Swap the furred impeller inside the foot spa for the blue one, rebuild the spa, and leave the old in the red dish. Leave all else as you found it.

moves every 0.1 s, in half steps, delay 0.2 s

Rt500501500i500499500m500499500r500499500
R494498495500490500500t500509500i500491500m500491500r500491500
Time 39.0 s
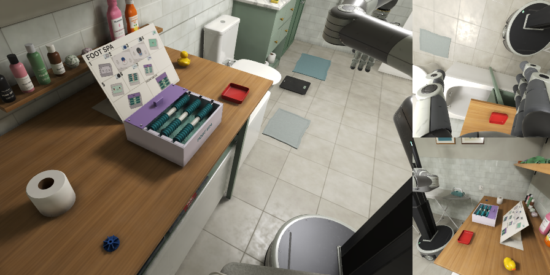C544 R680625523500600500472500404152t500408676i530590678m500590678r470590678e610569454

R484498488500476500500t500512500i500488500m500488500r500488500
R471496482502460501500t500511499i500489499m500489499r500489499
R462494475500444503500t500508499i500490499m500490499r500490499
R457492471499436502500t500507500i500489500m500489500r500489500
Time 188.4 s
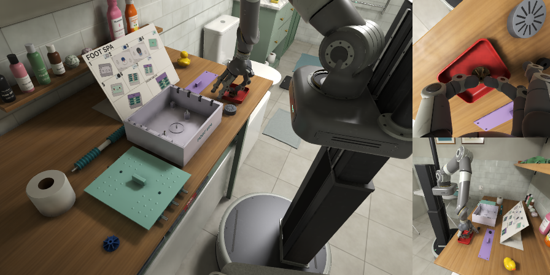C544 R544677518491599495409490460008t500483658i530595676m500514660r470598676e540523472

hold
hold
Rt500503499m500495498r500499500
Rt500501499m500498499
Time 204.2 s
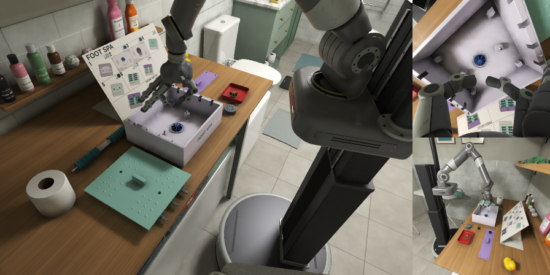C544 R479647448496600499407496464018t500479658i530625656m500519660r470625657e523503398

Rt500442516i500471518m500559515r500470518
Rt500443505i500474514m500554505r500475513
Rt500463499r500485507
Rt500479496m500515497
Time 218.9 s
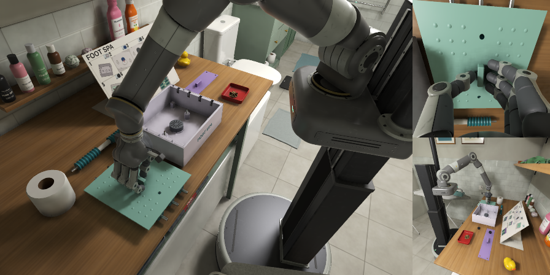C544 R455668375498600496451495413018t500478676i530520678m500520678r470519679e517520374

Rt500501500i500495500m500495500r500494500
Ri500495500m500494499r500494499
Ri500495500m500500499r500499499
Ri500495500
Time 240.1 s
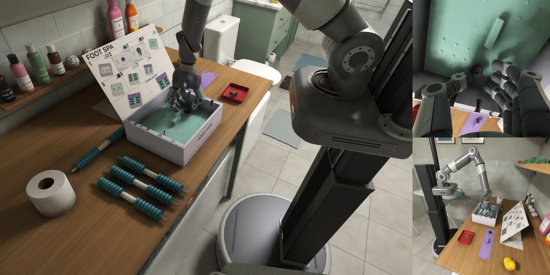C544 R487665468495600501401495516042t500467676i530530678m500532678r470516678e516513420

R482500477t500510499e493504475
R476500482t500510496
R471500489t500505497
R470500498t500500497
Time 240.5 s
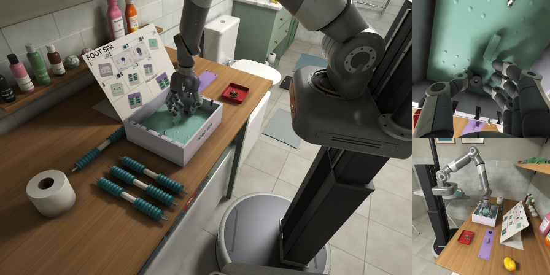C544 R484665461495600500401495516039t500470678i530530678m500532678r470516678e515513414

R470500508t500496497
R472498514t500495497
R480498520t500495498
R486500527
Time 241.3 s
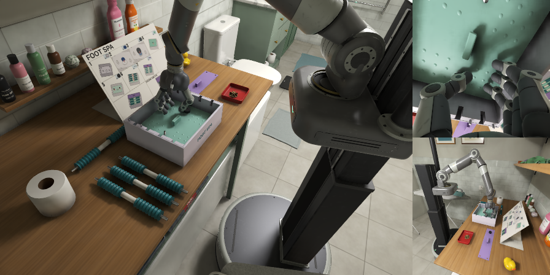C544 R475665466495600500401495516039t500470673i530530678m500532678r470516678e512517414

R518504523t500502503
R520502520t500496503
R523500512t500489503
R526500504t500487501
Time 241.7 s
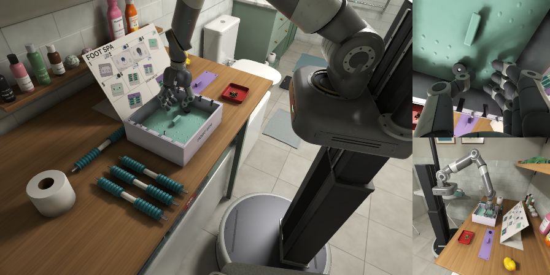C544 R479665472495600501401495516034t500476677i530530678m500532678r470516678e513518420

R528500496t500491499
R528502486t500494497
R521500478t500494497e505490489
R514500473t500496497
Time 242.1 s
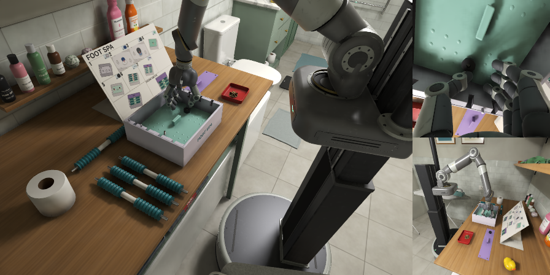C544 R485665472495600501401495516041t500468676i530530678m500532678r470516678e515515422

R514500471t500499498
R516500475t500504500
R511500485t500505502
R504500495t500504502
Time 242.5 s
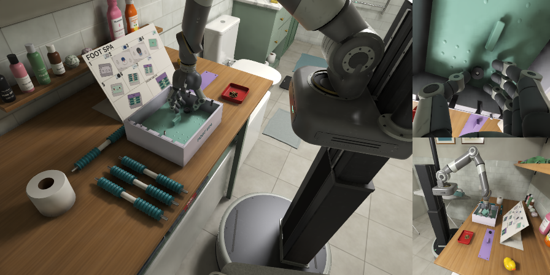C544 R488665467495600501401495516044t500465674i530530678m500532678r470516678e516513419

R500500500
hold
hold
hold
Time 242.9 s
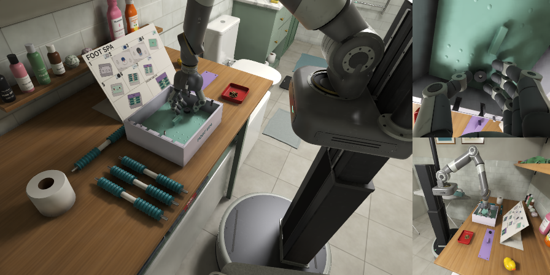C544 R489665465495600501401495516040t500469676i530530678m500532678r470516678e516512419

R490500490
R480500480
R475500480
R476500485
R473500490t500503500
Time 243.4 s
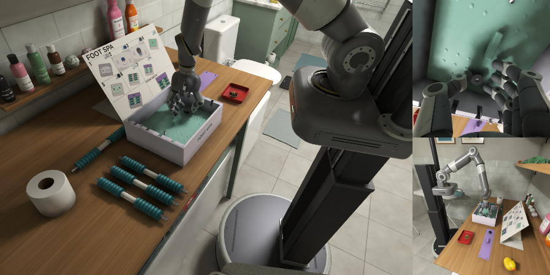C544 R486665463495600501401495516041t500468676i530530678m500532678r470516678e516513417

R472500494t500506500
R472500504t500509499
R473500513t500510498
R479500522t500509498
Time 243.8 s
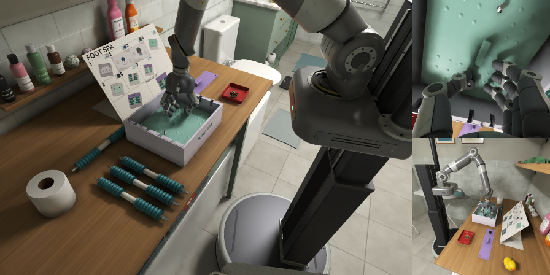C544 R480665461495600500401495516040t500469677i530530678m500532678r470516678e514515413

R486500527t500505498
R492500524t500497500
R498500523t500494501
R504500525t500493501
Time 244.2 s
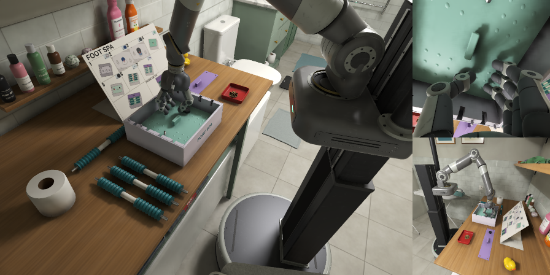C544 R476665466495600501401495516033t500477674i530530678m500532678r470516678e512518415

R510500524t500490502
R516502522t500486502e502500511
R521502518t500483503
R527502510t500482503
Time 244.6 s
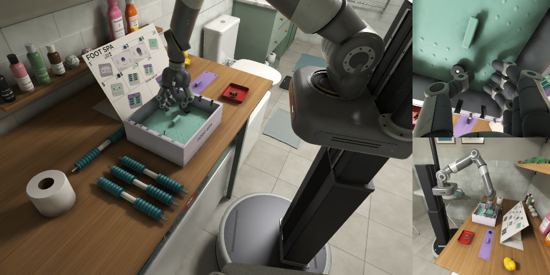C544 R477665471495600501401495516037t500472675i530530678m500532678r470516678e513518418

R532502501t500483503
R530502490t500489502
R525500486t500501500
R520500483t500510499
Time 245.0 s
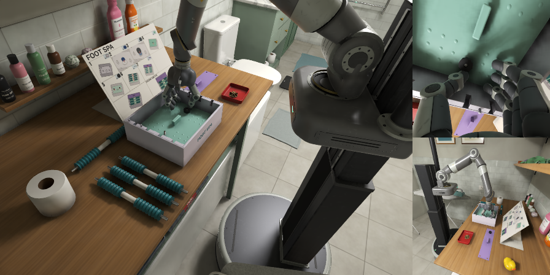C544 R483665472495600501401495516053t500456678i530530678m500532678r470516678e514516421

R513500479t500512498
R506500475t500510498
R502500474t500507498
R496500475t500511497
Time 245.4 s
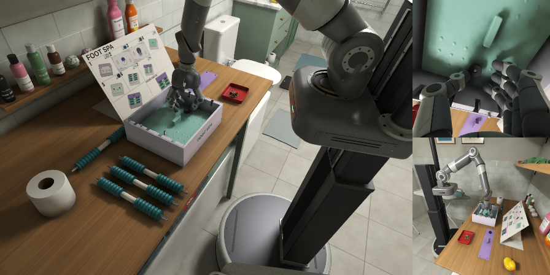C544 R486665468495600501401495516045t500464677i530530678m500532678r470516678e516513420

R489500477t500514497
R484500478t500516496
R477500481t500516496
R471500489t500515496
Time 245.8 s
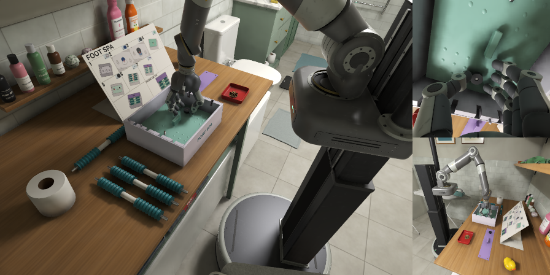C544 R486665463495600501401495516041t500468676i530530678m500532678r470516678e516513417

R468500499t500510497
R471500509t500501500
R476500512t500490503
R481500516t500488503e491514499
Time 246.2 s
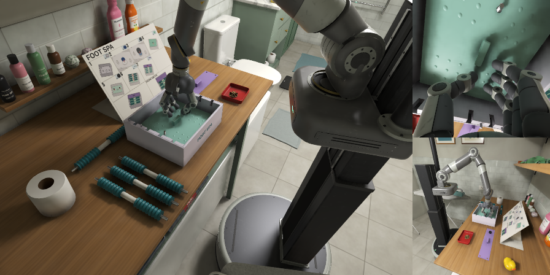C544 R480665461495600501401495516028t500481673i530530678m500532678r470516678e514514414

R486500522
R492500524t500493501
R499500529t500490502
R506502529t500488502
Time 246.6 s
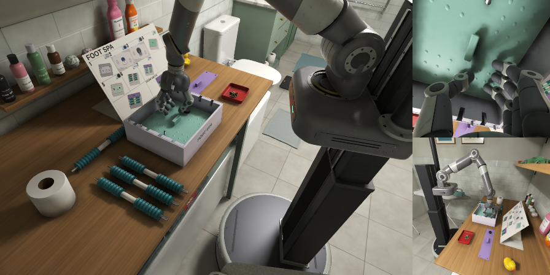C544 R476665465495600500401495516037t500473675i530530678m500532678r470516678e512518414

R513502529t500486503
R521502525t500485503
R527504517t500484503
R531504508
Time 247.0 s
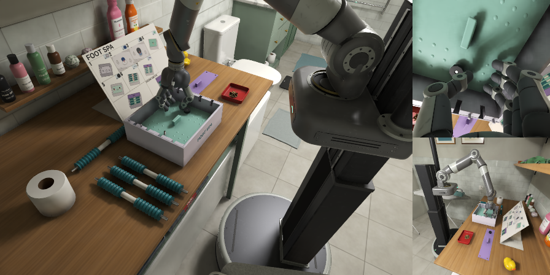C544 R477665471495600501401495516040t500469676i530530678m500532678r470516678e512518418

R533504499t500488502
R530502490t500495501
R525500486t500507498
R520500483t500514497
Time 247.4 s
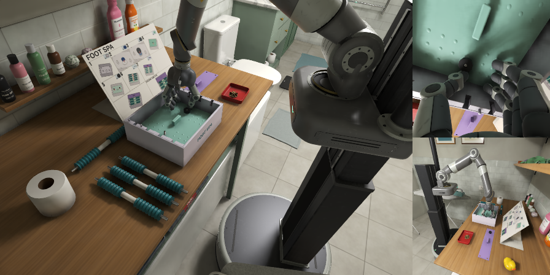C544 R482665473495600501401495516051t500458678i530530678m500532678r470516678e514517421

R515500479t500511498
R516500475t500507499
R516500472t500507499
R511500481t500508498
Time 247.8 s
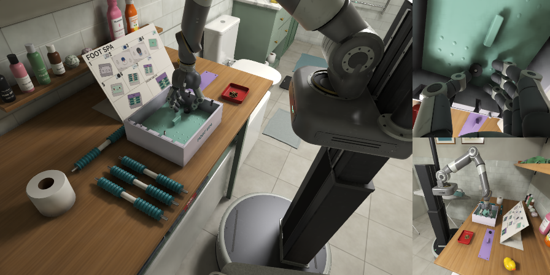C544 R487665469495600501401495516042t500467676i530530678m500532678r470516678e516514421

Rt500504499
Rt500499500
Rt500496501
R499500502t500493502
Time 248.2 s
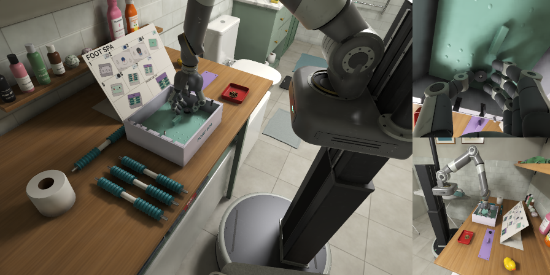C544 R489665466495600501401495516036t500473675i530530678m500532678r470516678e517512420

R492500511t500496501
R486500519t500499500e491512499
R487500511
R491500496t500504499
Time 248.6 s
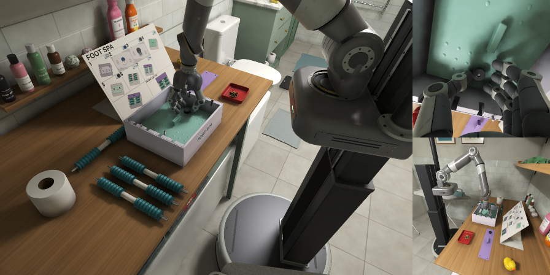C544 R487665468495600501401495516042t500467677i530530678m500532678r470516678e516514420

R492500487t500507498
R493500482t500511497
R493500482t500514496
R492500484t500517495
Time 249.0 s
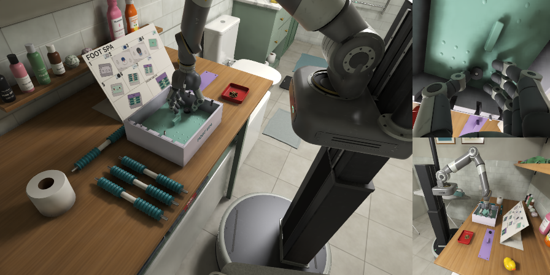C544 R487665466495600501401495516043t500466676i530530678m500532678r470516678e515514418

R491498486t500517495
R489498485t500517495
R489498485t500515496
R494498488t500513497
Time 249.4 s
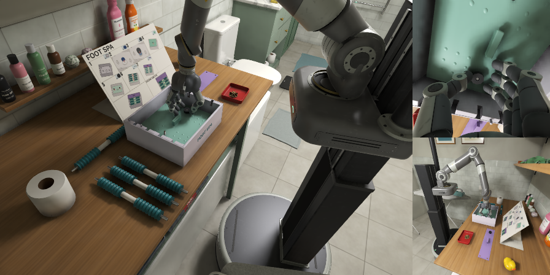C544 R486665463495600501401495516038t500471675i530530678m500532678r470516678e515513416

R507500498t500508499
R517502510t500501501
R517500525t500492503
R511500535t500483504
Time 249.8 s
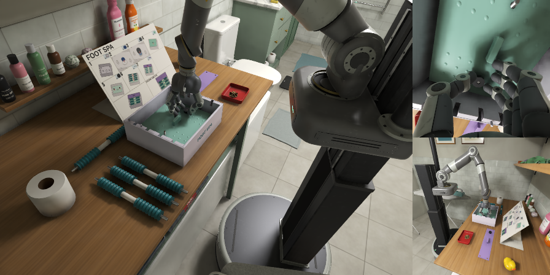C544 R487665462495600501401495516031t500479674i530531678m500532678r470516678e516512416

R493500530t500484503
R483500517t500490501
R483500503t500500499
R490500493t500505498
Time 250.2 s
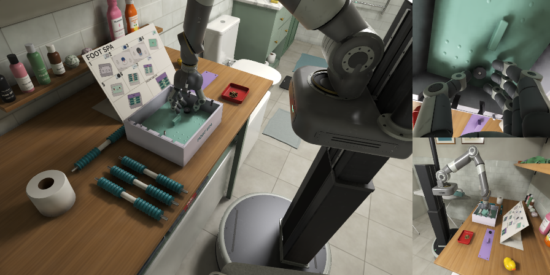C544 R488665468495600500401495516045t500464678i530531678m500532678r470516678e516513420

R495500489t500507498
R496500485t500511497
R495500484t500515496
R493500482t500518495
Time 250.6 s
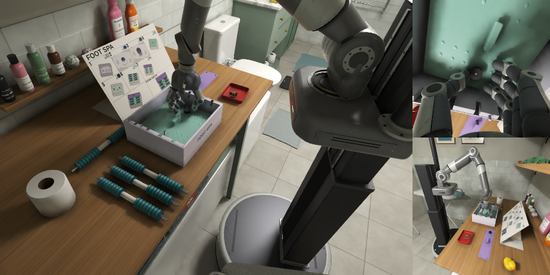C544 R486665467495600501401495516045t500464677i530531678m500532678r470516678e515514419

R491498481t500518495
R489498482t500518495
R490498483
R492498487
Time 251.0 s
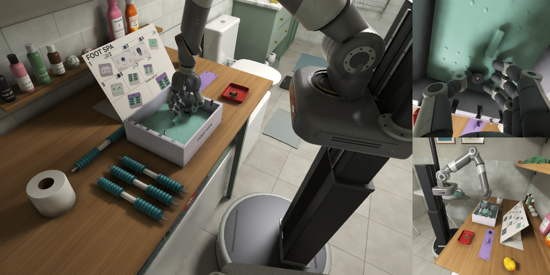C544 R487666463496600501401495516039t500470675i530531678m500532678r470516678e516513417

R507500500t500508498e503496500
R519500514t500498501e505494511
R519500529t500486504e505498521
R510500537t500482505
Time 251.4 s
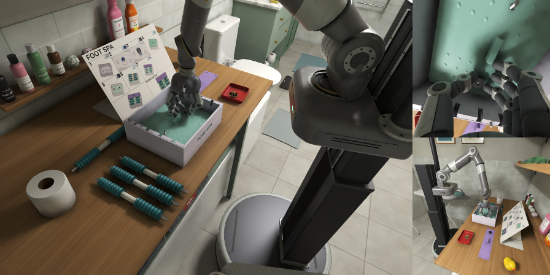C544 R487665461495600500401495516028t500481673i530531678m500532678r470517678e516512416

R494502532t500482504i500498500
R483500517t500491501i500499500
R484500501t500501499
R490500493t500505499
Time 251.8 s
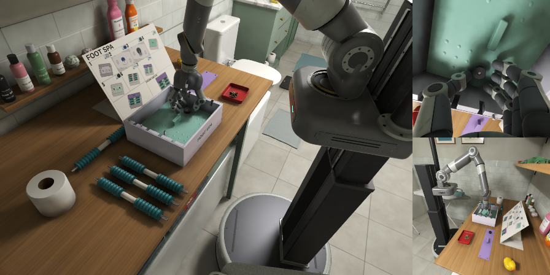C544 R488665468495600500401495516045t500464677i530530678m500532678r470517678e516513420

R497500490t500509498
R495500486t500514497
R495500484t500517496
R493498482t500518495
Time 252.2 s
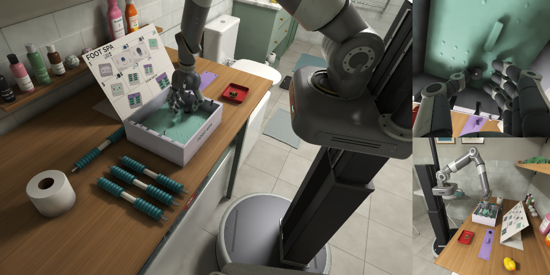C544 R486665467495600501401495516045t500464677i530530678m500532678r470517678e515514419

R490498483t500518494
R489500485t500517494
R489500485
R492500484t500514496
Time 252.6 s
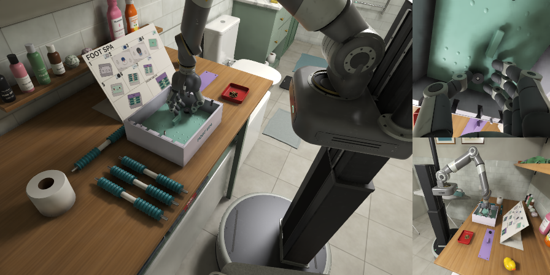C544 R487665464496600501401496516039t500470675i530530678m500532678r470517678e516513417

R504500498t500509498
R519500511t500499502
R516498522t500489504
R507500528t500482505
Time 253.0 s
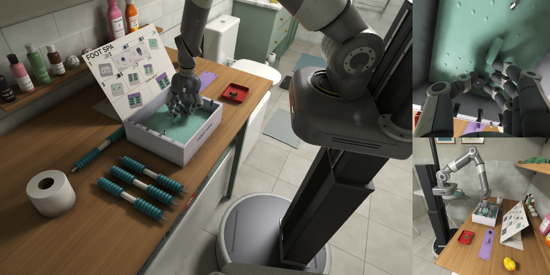C544 R488665462495600501401495516028t500481672i530532678m500532678r470517678e516512417

R500502520t500481504i500497499
Rt500488502i500499500
Rt500499500
Rt500505499i500501500
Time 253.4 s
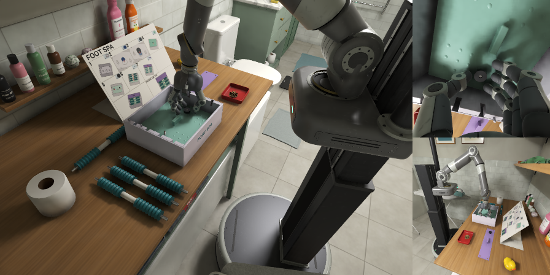C544 R488666466495600500401495516046t500463677i530530678m500532678r470517678e516512419

R502494501t500505499m500498500r500514500
R502470501t500503499
R500442500
R501420498e530454462
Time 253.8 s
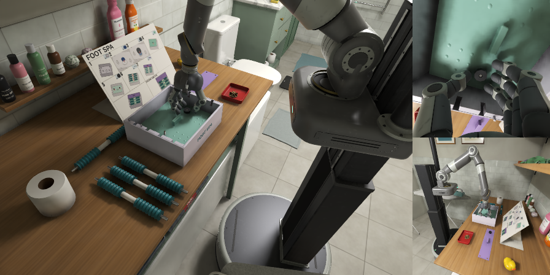C544 R489663466495600501401495516041t500467677i530531678m500531678r470525678e518510418

R502414501e534452460
R499430512500502500500e528466476
R498452530498506499500
R496472566500512497500
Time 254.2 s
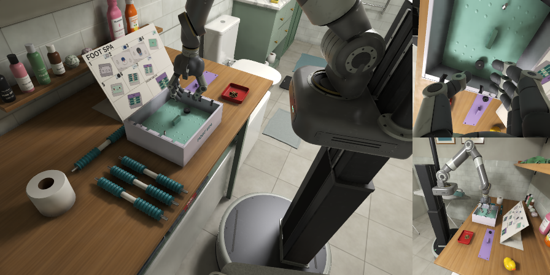C544 R489647466494600501401494516040t500467676i530531678m500530678r470530678e524502413

R494484600500518497500
R496500618500522497500
R496516624500522497500
R496538618498522499500e464570573
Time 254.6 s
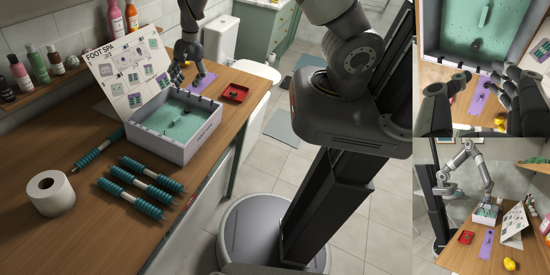C544 R488641486496600501404496529040t500467676i530531678m500530678r470531678e522505420

R497556609500520500500
R497576589502516501500
R496590566502512501500
R497582538502506501500
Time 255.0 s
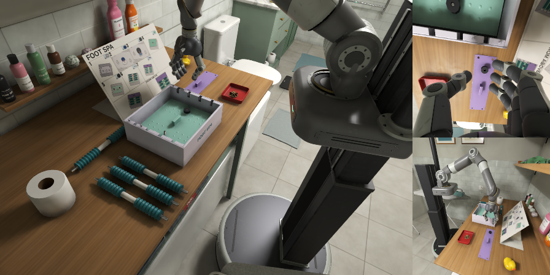C544 R487651508498600500409498542040t500467676i530531678m500530678r470531678e516518433

R499562514
R499532502503500502500
hold
hold
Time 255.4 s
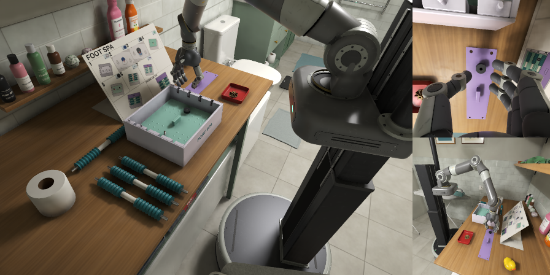C544 R487667515498600501411498546040t500467676i530531678m500530678r470531678e513534444

hold
R501524498500502500500
R500544500500506500500e491534506
R500544500e491534506
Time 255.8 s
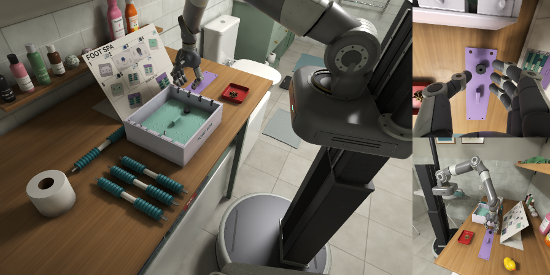C544 R487668515498600501411497546040t500467676i530531678m500530678r470531678e513533444

R497530500e494524505
R501516498
R501506498
hold
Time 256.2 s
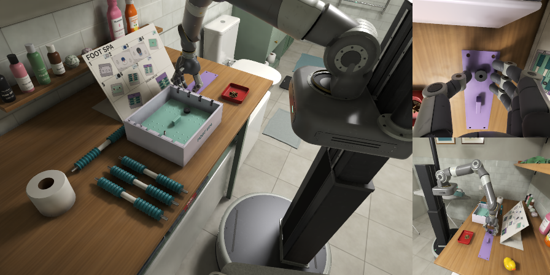C544 R487676515498600501412498548040t500467676i530531678m500530678r470531678e511540445

hold
Rt500508500i500495501m500495501
Rm500490497
Rm500490497
Ri500494500m500490497
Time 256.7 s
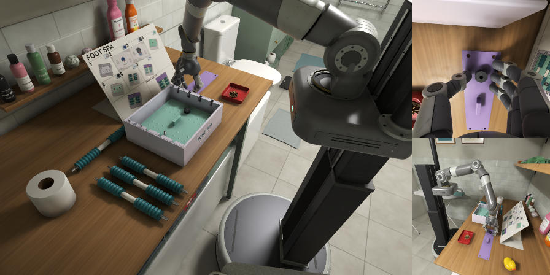C544 R487676515498600501412497548036t500470676i530529678m500529679r470531678e511540445

Ri500493500m500490497
Rt500503499i500493500m500490497
Rt500505498i500493499
Rt500508498m500492497
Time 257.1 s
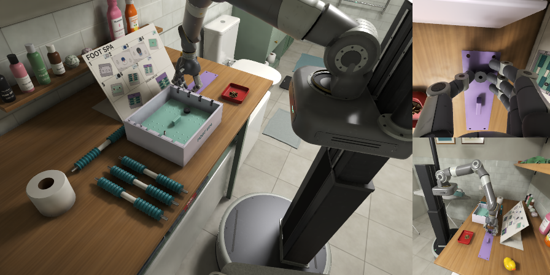C544 R487676515498600501412497548024t500473677i530522679m500520676r470531678e511540445

Rt500510497
Rt500511496
Rt500512496
hold
